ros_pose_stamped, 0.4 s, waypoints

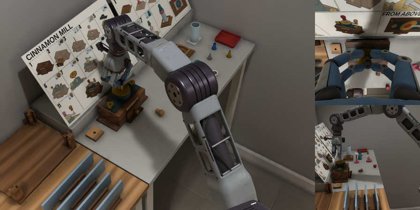R 944 -248 151, 12 0 -99, 1 -100 0, 12, tips 19 -15 131, 18 14 130, -18 16 131, -18 -15 131. Camera 252 534 1194, 36 -55 -75, -83 -55 1
pose: {position: {x: 0.9444, y: -0.2477, z: 0.1511}, orientation: {x: -0.998, y: -0.004, z: -0.062, w: 0.001}}
gripper: {position: 0.0124}
thumb: {thumb_x: 0.0188, thumb_y: -0.0145, thumb_z: 0.1310}
index: {index_x: 0.0184, index_y: 0.0138, index_z: 0.1303}
middle: {middle_x: -0.0184, middle_y: 0.0159, middle_z: 0.1313}
ring: {ring_x: -0.0184, ring_y: -0.0154, ring_z: 0.1309}

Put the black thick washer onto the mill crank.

pose: {position: {x: 0.9441, y: -0.2479, z: 0.1402}, orientation: {x: -0.998, y: -0.004, z: -0.062, w: 0.001}}
gripper: {position: 0.0125}
index: {index_x: 0.0184, index_y: 0.0139, index_z: 0.1307}
middle: {middle_x: -0.0184, middle_y: 0.0044, middle_z: 0.1252}
ring: {ring_x: -0.0184, ring_y: -0.0039, ring_z: 0.1249}
